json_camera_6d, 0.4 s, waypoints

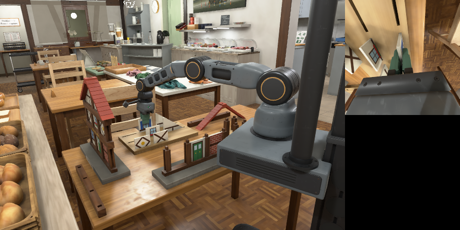R -143 30 1273, -4 96 29, -54 -26 80, 5. Base. Camera 521, -4 -94 -33
{"arm": {"position": [-0.143, 0.030, 1.273], "rotation": [-0.843, 0.125, -0.523, -0.536, -0.261, 0.803], "gripper": 0.005}, "base": [0.000, 0.000, 0.000]}

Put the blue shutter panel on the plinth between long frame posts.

{"arm": {"position": [-0.143, -0.028, 1.247], "rotation": [-0.844, 0.124, -0.522, -0.536, -0.261, 0.803], "gripper": 0.000}, "base": [0.000, 0.000, 0.001]}
